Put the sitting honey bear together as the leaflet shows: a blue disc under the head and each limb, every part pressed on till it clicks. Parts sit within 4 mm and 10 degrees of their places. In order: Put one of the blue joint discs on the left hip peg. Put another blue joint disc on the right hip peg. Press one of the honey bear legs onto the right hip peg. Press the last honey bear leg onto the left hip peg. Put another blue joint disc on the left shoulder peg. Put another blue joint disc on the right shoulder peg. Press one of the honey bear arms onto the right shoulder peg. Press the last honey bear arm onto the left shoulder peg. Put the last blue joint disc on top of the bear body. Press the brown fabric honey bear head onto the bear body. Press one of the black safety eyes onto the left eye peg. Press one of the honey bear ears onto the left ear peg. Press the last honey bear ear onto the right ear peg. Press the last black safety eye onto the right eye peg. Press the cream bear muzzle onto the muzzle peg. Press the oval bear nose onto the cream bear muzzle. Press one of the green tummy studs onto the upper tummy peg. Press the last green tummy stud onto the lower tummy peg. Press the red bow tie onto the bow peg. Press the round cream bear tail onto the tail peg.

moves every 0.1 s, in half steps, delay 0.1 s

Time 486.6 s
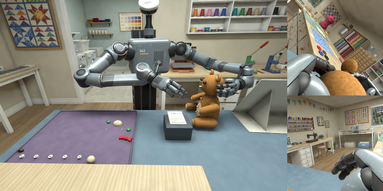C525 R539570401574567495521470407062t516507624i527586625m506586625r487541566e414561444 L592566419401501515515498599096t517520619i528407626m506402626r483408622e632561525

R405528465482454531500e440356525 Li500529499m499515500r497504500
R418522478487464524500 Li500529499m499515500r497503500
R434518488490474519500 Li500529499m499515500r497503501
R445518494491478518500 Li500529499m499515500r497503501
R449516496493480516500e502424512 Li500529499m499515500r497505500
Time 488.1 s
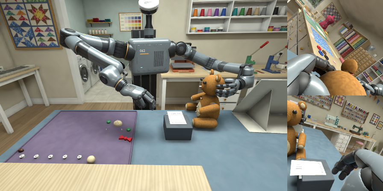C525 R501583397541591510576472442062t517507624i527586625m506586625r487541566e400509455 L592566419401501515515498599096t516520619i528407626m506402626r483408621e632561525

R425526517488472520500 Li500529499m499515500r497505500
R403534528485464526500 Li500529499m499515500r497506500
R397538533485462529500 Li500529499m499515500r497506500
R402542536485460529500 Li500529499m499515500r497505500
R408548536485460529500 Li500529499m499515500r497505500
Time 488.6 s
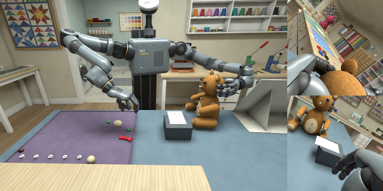C525 R478591403518598507594485469062t517507624i527586625m506586625r487541566e395509464 L592566419401501515515498599096t516520619i528407626m506402626r483408622e632561525

R424548531486466527500 Li500529499m499515500r497504500
R449546520491474521500 Li500529499m499515500r497504500
R472534510495484512500 Li500529499m499515500r497504500
R490516503 Li500529499m499516500r497504501
Li500529499m499515500r497503501
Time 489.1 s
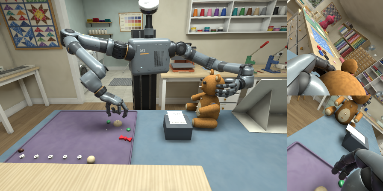C525 R463602409500600500600500494062t517507624i527586625m506586625r487541566e393509469 L592566419401501515515498599096t516520619i528407626m506402626r483408621e632561525

Li500529499m499515500r497505500
Li500529499m499515500r497506500
R502510499 Li500529499m499515500r497506500
R504530499500496500500 Li500529499m499515500r497505500
R506544498 Lt501465507i500529499m499516500r497505500
R504548499 Li500529499m499516500r497504500
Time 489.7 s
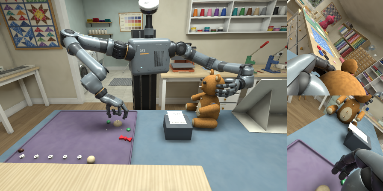C525 R463605409500600500600500495062t517507624i527586625m506586625r487541566e393510467 L592566419401501515515498599096t516520619i528407626m506402626r483408622e632561525

R500542500 Li500529499m499515500r497504500
R500530500 Li500529499m499515499r497503500
R500516500 Li500529499m499515499r497504500
Li500529499m499515500r497504501
Li500529499m499515500r497504501
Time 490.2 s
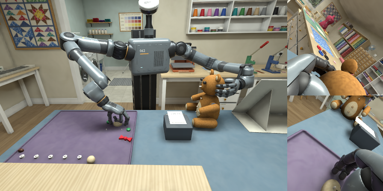C525 R464614409500600500600500495062t517507624i527586625m506586624r487541566e395514462 L592566419401501515515498599096t516520619i528407626m506402626r483408621e632561525

Rm500501500 Li500529499m499515500r497505501
Li500529499m499515500r497506500
Rt500505500i500495500m500495500 Li500529499m499515500r497505500
Li500529499m499515500r497505500
Li500529499m499515500r497506500
Rt500504500i500495500m500495500 Li500529499m499515500r497506500
Rt500504500m500495500 Li500529499m499515500r497506500
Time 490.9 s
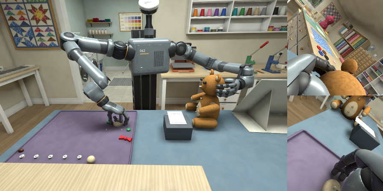C525 R464614409500600500600500495056t517510624i527583625m506581624r487541566e394514462 L592566419401501515515498599096t516520619i528407626m506402626r483408622e632561525

Rt500504500i500495500m500495500 Li500529499m499515500r497504500
R500500500t500504500i500495500m500495500 Li500529499m499515500r497504500
Rt500504500i500495500m500495500 Li500529499m499515500r497504500
Rt500505500i500495500m500495500 Li500529499m499515500r497504500
R500502500t500499500i500495500m500501500 Li500529499m499515500r497504500
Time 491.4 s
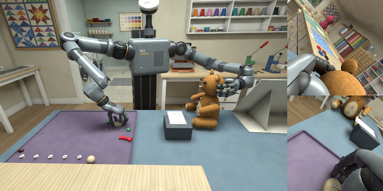C525 R464614409500600500600500495045t517514624i526577625m506574624r487541566e394514462 L592566419401501515515498599096t516520619i528407626m506402626r483408622e632561525

Ri500495500m500501500 Li500529499m499515500r497504500
Rt500507499i500497499m500497499 Li500529499m499515500r497504501
Rt501521496i499492498m500490497r500500498 Li500529499m499515500r497503501
Rt503533492i499487497m500485495r500500497 Li500529499m499515500r497505500
Rt503534491i499485497m500483495 Li500529499m499515500r497506500
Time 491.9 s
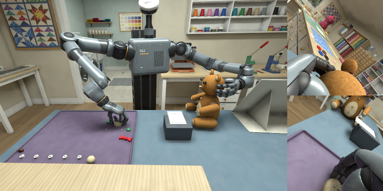C525 R464614409500600500600500495040t516516623i526573624m506573624r487541565e394514462 L592566419401501515515498599096t516520619i528407626m506402626r483407622e632561525

R500500500t503534490i499484496m500482494r500500497 Li500529499m499515500r497506500
Rt503534491i499484496r500500497 Li500529499m499516500r497504500
R500502500m500482494 Li500529499m499516500r497504500
Rr500500497 Li500529499m499515500r497504500
Li500529499m499515500r497504500
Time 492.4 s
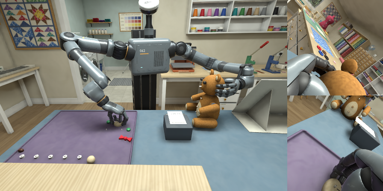C525 R464614409500600500600500495038t516518623i526572624m506572624r487541561e394514462 L592566419401501515515498599096t516520619i528407626m506402626r483408622e632561525

Li500529499m499515500r497504500
Rr500501498 Li500529499m499515500r497504501
R500500500 Li500529499m499515500r497503501
Li500529499m499515500r497505500
R500502500r500501498 Li500529499m499515500r497506500
Li500529499m499515500r497506500
Li500529499m499515500r497504500
Li500529499m499515500r497504500
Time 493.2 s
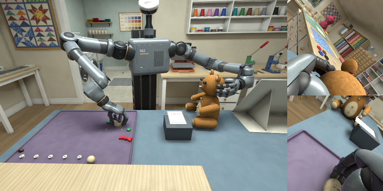C525 R464614409500600500600500495038t516518623i526572624m506573624r486542556e394514462 L592566419401501515515498599096t516520619i528407626m506402626r483408622e632561525

Li500529499m499515500r497504500
R500486500502500499500 Li500529499m499515500r497504500
R504460502503502497500 Li500529499m499515500r497504500
R521438503511512488500 Li500529499m499515500r497504500
R545432507524526472500 Li500529499m499515500r497503501
R566438512533534462500 Li500529499m499515500r497503501
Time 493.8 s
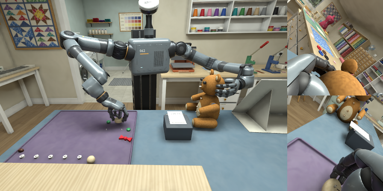C525 R466606409504600503600496491038t516518623i526572624m506573624r486542556e394512465 L592566419401501515515498599096t516520619i528407626m506402626r483408621e632561525

R580446514536536459500 Li500529499m499516500r497505501
R576458512531532463500 Li500529499m499515500r497506500
R556476510522524473500 Li500529499m499515500r497505500
R541486508514516483500 Li500529499m499515500r497505500
R535488507511514485500 Li500529499m499515500r497506500
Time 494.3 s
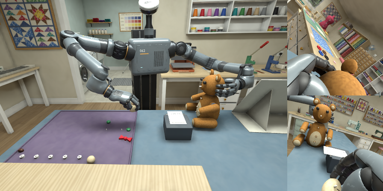C525 R484593413537590522588474461038t516518623i526572624m506573624r486542556e394511464 L592566419401501515515498599096t516520619i528407626m506402626r483408622e632561525

R535488507513512484500e499514493 Li500529499m499515500r497506500
R535488507513512484500e493526501 Li500529499m499515500r497506500
R539488509514516483500e491538502 Li500529499m499515500r497505500
R550484513517518480500e490544503 Li500529499m499515500r497504500
R557482512520520478500e495548497 Li500529499m499515500r497504500
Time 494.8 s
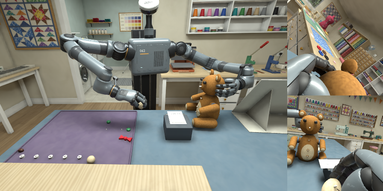C525 R496589415555579527576467445038t516518623i526572624m506573624r486542556e393517463 L592566419401501515515498599096t516520619i528407626m506402626r483408622e632561525

R563482512521524475500e496552495 Li500529499m499515500r497504500
R582480517525530468500e501568486 Li500529499m499515500r497504500
R602478521531536463500e512584477 Li500529499m499515500r497504500
R613476522534538460500e526592460 Li500529499m499515500r497504500
R617474524533538456500e545602448 Li500529499m499515500r497504500
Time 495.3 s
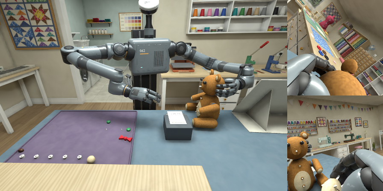C525 R518583419580554526549466420038t516518623i526572624m506573624r486542556e393534460 L592566419401501515515498599096t516520619i528407626m506402626r483408622e632561525

R619480525535540457500e566628452 Li500529499m499515500r497503501
R617480524533538459500 Li500529499m499515500r497503501
R617488524534538460500 Li500529499m499515500r497504500
R613490519531534463500 Li500529499m499515500r497506500
R591494515522526473500 Li500529499m499515500r497506500
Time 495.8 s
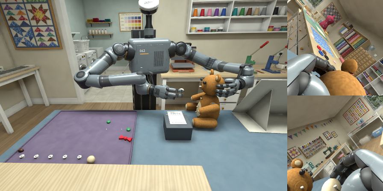C525 R551576423599512503505485401038t516518623i526572624m506573624r486542556e414570451 L592566419401501515515498599096t516520619i528407626m506402626r483408622e632561525

R563496509514516486500 Li500529499m499515500r497505500
R534498506 Li500529499m499515500r497505500
R511500504502502499500 Li500529499m499515500r497504500
Li500529499m499515500r497504500
Li500529499m499515500r497503500
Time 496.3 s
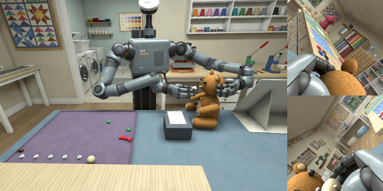C525 R565574424600498490490497401038t516518623i526572624m506573624r486542556e433587454 L592566419401501515515498599096t516520619i528407626m506402626r483408622e632561525

Li500529499m499515500r497504500
R503496500 Li500529499m499515500r497504501
R503492500498498501500 Li500529499m499515500r497504501
R503490500 Li500529499m499515500r497505500
R503490500 Li500529499m499515500r497506500
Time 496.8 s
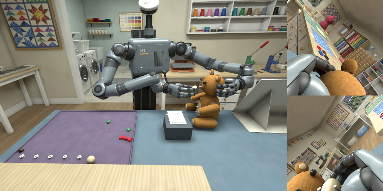C525 R566573425600499491491497400038t516518623i526572624m506573624r486542556e433586454 L592566419401501515515498599096t516520619i528407626m506402626r483408622e632561525

R503490500498500501500 Li500529499m499515500r497506500
R503490500 Li500529499m499515500r497504500
R504490502 Li500529499m499515500r497504500
R503490503498498501500 Li500529499m499515500r497504500
R501490502 Li500529499m499515500r497504500
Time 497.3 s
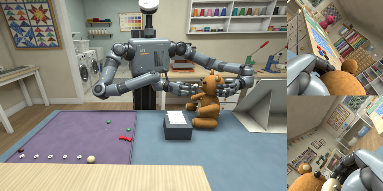C525 R567571425600500491491496400038t516518623i526572624m506573624r486542556e434586452 L592566419401501515515498599096t516520619i528407626m506402626r483408622e632561525

R503492500 Li500529499m499515500r497504500
R506494500 Li500529499m499515500r497504500
R506494500 Li500529499m499515500r497503501
R506496498 Li500529499m499515500r497503501
R506500498 Li500529499m499515500r497505500
